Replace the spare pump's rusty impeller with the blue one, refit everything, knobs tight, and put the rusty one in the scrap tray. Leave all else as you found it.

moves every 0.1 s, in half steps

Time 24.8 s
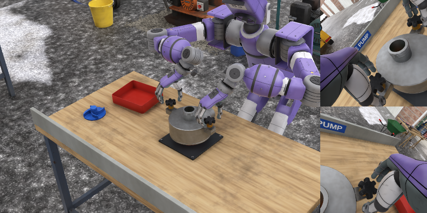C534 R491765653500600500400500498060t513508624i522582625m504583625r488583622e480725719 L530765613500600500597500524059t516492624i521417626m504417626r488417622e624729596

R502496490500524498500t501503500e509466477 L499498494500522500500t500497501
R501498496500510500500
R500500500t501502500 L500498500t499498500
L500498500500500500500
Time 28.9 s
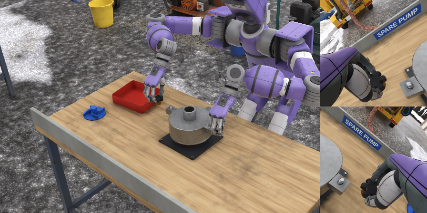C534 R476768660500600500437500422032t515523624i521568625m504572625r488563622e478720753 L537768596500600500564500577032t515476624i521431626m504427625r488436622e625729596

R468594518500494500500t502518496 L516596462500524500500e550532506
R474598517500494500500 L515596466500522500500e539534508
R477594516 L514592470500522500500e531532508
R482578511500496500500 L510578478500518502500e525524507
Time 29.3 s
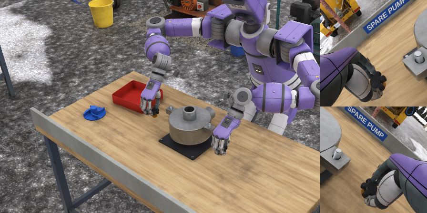C534 R471787664500600500440500420032t515523624i521568625m504571625r488563622e478727758 L540787589501600500575499566032t515476624i521431626m504427625r488436622e633736597

R490566508500496500500 L507568485500514502500
R495548503 L503550493500510500500
R500538500 L500538498
R500524500t501509498i500495499m500496499 L500524500t501491498i500506499m500504499
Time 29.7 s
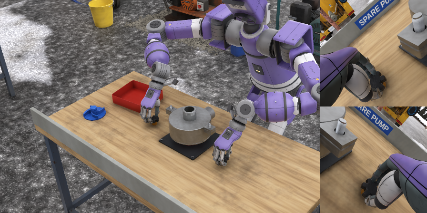C534 R470797664500600500441500419032t515523624i521568625m504571625r488563622e478732758 L541797588501600500579499561032t515476624i521431626m504427625r488436622e635740598

R500506500t499500500i500499500m500499500 L500506502t500499500i500501500m500501500
Rt500499500i500501500m500501500r500501500 Lt500501500i500499500m500499500r500499500
Rt500499500i500502500m500502500r500502500 L500500500t500501500i500498500m500498500r500498500
Rt500498500i500503500m500503500r500503500 Lt500502500i500498500m500497500r500497500
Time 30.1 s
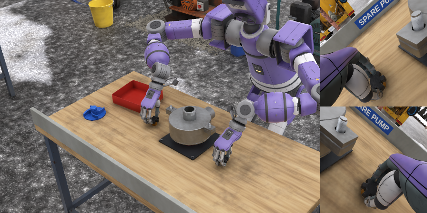C534 R470797664500600500441500419035t515521624i521570625m503573626r488565622e478732758 L541797588501600500579500561035t515477624i521429626m504425626r488434622e635740598

Rt500497500i500503500m500503500r500504500 Lt500503500i500497500m500497500r500496500
Rt500491500i500511500m500508500r500510500 Lt500510500i500489500m500492500r500490500
Rt500490500i500512500m500506500r500511500 Lt500511500i499488499m500494500r500489500
Rt500494500i500508500r500511500 Lt500508500i499493499m500498500r500489500
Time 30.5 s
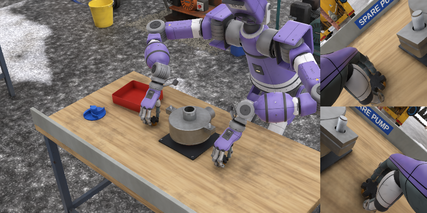C534 R470797664500600500441500419053t515512624i521581626m503580626r488575622e478732758 L541797588501600500579500561054t515487624i521418625m504418626r488424622e635740598

Rt500499500i500502500m501501500r500507499 Lt500502500i500499500
R500496500i500499500 L500496500t500499500i500502500
R500480500r500502500 L500480500
R500462500t500501500 L500462500500500502500i500501500
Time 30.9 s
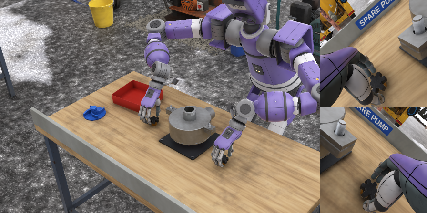C534 R469794664500600500441500419053t515512624i521581626m504581626r487581622e478732758 L541795588500600500579500561052t515487624i521419625m504420626r487419622e635739598

R502448498495502505500 L504452501495500505500
R509446496490506510500t500498500i500503500m500503500r500503500e501484515 L512450502488498508500
R523434488480508517500t500492500i500508500m500508500r500508500e502486513 L524444505483496513500
R534424480476510518500t500491500i500509500m500509500r500509500e500484502 L536440505478496518500
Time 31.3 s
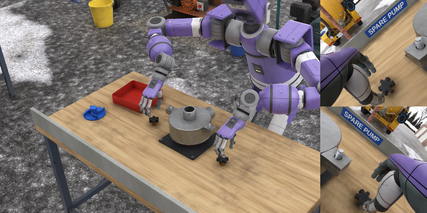C534 R472782662491599491438487422062t514508624i521586626m504586626r487586622e479728760 L544784588493599491578511562052t515487624i521420625m504420626r487419622e640736599

R542416474475512515500 L546440505476496520500
R547414468478514510500 L546440505476496520500
R554420462483514503500 L542444504478496518500
R564434453490512498500 L538454503483498515500
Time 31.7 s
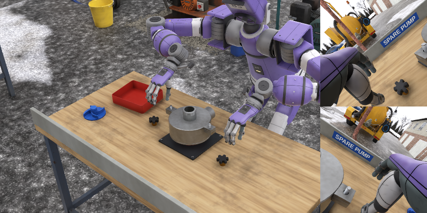C534 R482765655484596478432473432071t514504624i521590626m504590626r487590622e478725755 L552771588480594474573532560052t515487624i521420625m504420626r487419622e654733603

R572454443497512493500 L528464501486498511500
R580470436502512488500 L520474500490498508500
R580478432511512486500e513468368 L508488500
R580480434520512483500 L502496500
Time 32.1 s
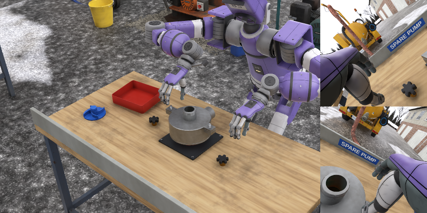C534 R498758642490598482424481437071t514504624i521590626m504590626r487591622e477721732 L556767588476592469571539559052t515487624i521420625m504420626r487419622e660731605

R573482439523512484500
R559486450523510486500
R542490463520508490500 L500500500
R529492477516504493500
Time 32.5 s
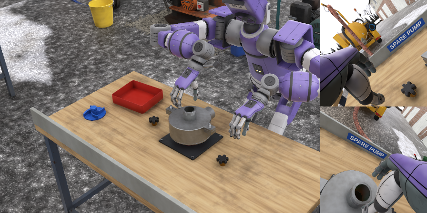C534 R509756633499600498419498441071t514504624i521590626m504590626r487591622e484715710 L556767588476592469571539559052t515487624i521420625m504420626r487419622e660731605

R514496489
hold
hold
hold
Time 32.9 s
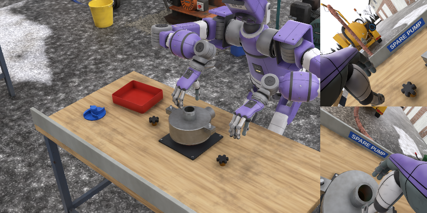C534 R511756632500600500419500441071t514504624i521590626m504590626r487591622e486714707 L556767588476592469571539559052t515487624i521420625m504420626r487419622e660731605

hold
hold
R498500500
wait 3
R500516498500502500500
R501534496t501503500i500498500m500497500r500498500
R501546496t501509500i500492500m500492500r500492500
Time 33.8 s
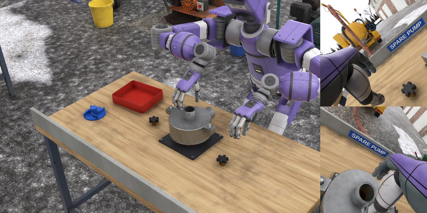C534 R510759632500600500419500442071t515504624i521590626m504590626r487590622e486716707 L556767588476592469571539559052t515487624i521420625m504420626r487419622e660731605

R500546498t500512500i500489500m500488500r500488500
R500542500500502500500t500512500i500489500m500488500r500488500
R502534500t500505500i500488500m500487500r500488500
R500520500t500497500i500495500r500488500
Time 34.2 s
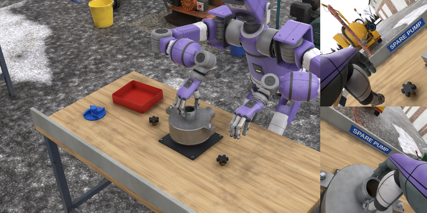C534 R510767631500600500418500443051t515512625i521579626m504577626r487576622e485720706 L556767588476592469571539559052t515487624i521420625m504420626r487419622e660731605

Rt501511499i500495499m500497499r500497500
Rt502526496i499490498m500496498
Rt503537492i499485497m500494497
Rt502534492i499484497m500492497
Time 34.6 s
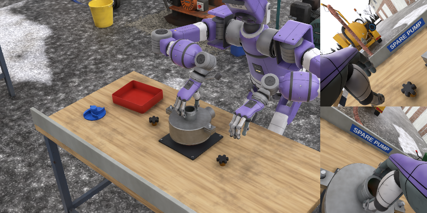C534 R511768631500600500418500442048t515514624i521578625m504577626r487573622e485721706 L556767588476592469571539559052t515487624i521420625m504420626r487419622e660731605

Rt503535491i499480496m501488497r500497500
hold
hold
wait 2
R500494500
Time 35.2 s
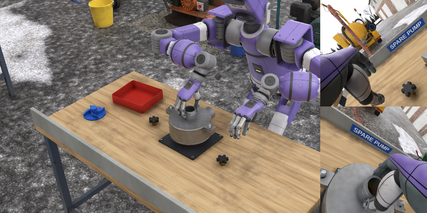C534 R511768631500600500418500442048t515514625i521578625m504577625r487570622e485721706 L556767588476592469571539559052t515487624i521420625m504420626r487419622e660731605

R500484500
R500472500
R500460500 L499498504t500502500i500497500m500497500r500497500
R502456500 L485496515502500500500t500508500i500492500m500492500r500492500
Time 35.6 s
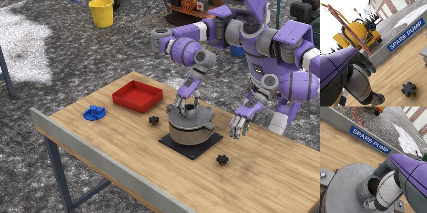C534 R511764632500600500418500442048t515515624i521578626m504577626r487570622e485719706 L556767588476592469571539559053t515487624i521419625m504419626r487419622e660731605

R498456500 L467492532504500499500
R488454500 L446488549508498502500e433508469
R471456501 L432486564509498508500e415510467
R445472501 L425484573508498512500e400516470
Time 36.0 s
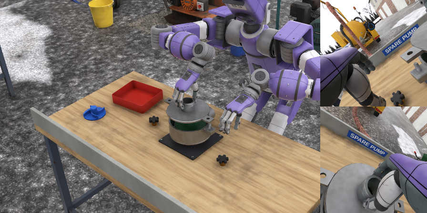C534 R508756631500600500418500442048t515515624i521578626m504577626r487570622e485715708 L546765598474593473569538561068t515495624i521412625m504412626r487411622e647733600

R418488500 L424486577506498513500e392522477
R400498501 L420488576508498512500e385522484
R392500501 L418494578511498508500e375520492
R394500502 L420504574513498496500e371512501
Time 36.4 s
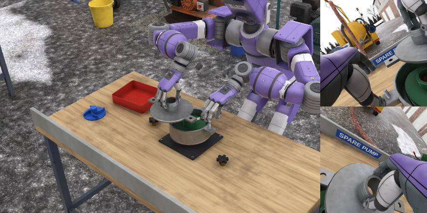C534 R489756632500600500418500442048t515515624i521578626m504577626r487570622e482716716 L529762614467592478565539565068t515495624i521412625m504412626r487411622e624737597

R394500502 L423512571517498485500e369502511
R396510502t501533491i499479495 L434516556519498473500
R400526501 L446516545520498469500
R413548499 L459514535518498469500
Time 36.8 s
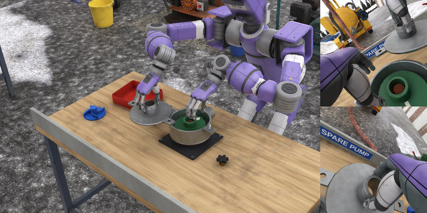C534 R470758632500600501418501442048t515515624i521578625m504577626r487570622e480719722 L517765625480597488568522569068t515495624i521412625m504412626r487411622e599737601

R425566500 L466512526516498472500
R435582502 L474508519512498478500
R441586501 L483506513509500485500
R445584499 L493502507505500493500
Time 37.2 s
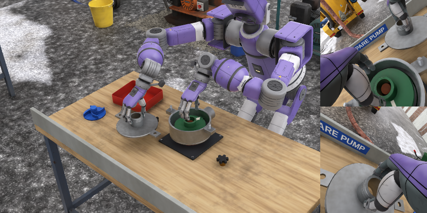C534 R453775633500600501418501442048t514515624i521578625m504577626r487570622e479727722 L511768631499600499570501572068t515495624i521412625m504412626r487411622e589736605

R451578501
R467566500 L502498500500500500500
R484556499
R496540497t504534491m501487496
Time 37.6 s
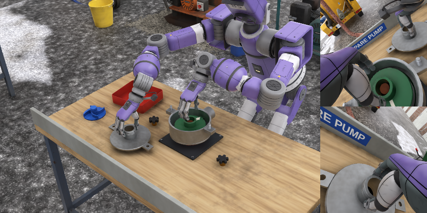C534 R445790633500600501418501442048t514515624i521578625m504577626r487570622e480734721 L511768632500600500570500572068t515495624i521412625m504412626r487411622e588735605

R500530500t503526494i499484497m501490497
R502514500t501509499i500495499m500497499
R502502500t499500500i500501500m500501500r500501500
Rt499499500i500501500m500501500r500502500
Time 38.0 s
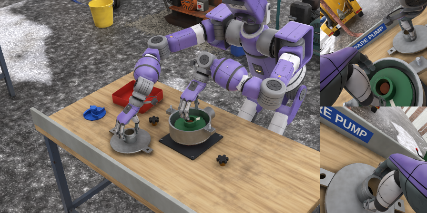C534 R445794633500600500418500442049t515514624i522579625m504578626r487570622e480736721 L511767632500600500570500572068t515495624i521412625m504412626r487411622e588735605

Rt499498500i500501500m500502500r500503500
Rt500498500i500502500m500502500r500503500
Rt500494500i500505500m500506500r500507500
Rt501491500i500511500m500510500r500513500
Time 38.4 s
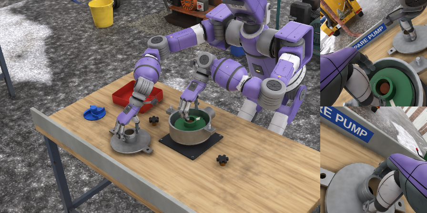C534 R445794633500600500418500442059t514509625i522583625m504583626r487576622e480736721 L511768632500600500570500572068t515495624i521412625m504412626r487411622e588735605

Rt501494500i499508500m500507500r500513500
Ri499503500r500510500
L500510500
Rt500501500 L498526500
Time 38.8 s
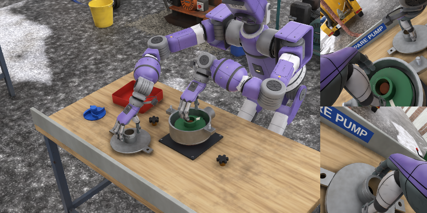C534 R445794633500600500418500442069t515504624i521589626m504588626r487588622e480736721 L511769632500600500570500572068t515495624i521412625m504412626r487411622e588736605

L498542500
L498548500t500499500m500501500e506520501
L500544500t500493500i500506500m500506500r500505500e506516501
L500538500t500488500i500511500m500512500r500511500
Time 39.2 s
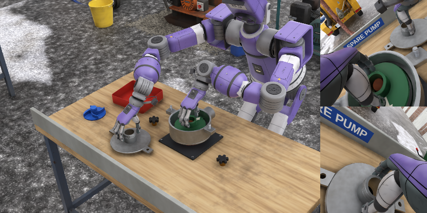C534 R445794633500600500418500442068t515505625i521589626m504588626r487588622e480736721 L511777632500600500570500572065t515493624i521413625m504413626r487412622e589740606

L500524500t500488500i500512500m500512500r500511500
Lt500489500i500512500m500513500r500512499
Lt501495500i500503500m500502499r500505499
Lt501482497i500509498m500504498
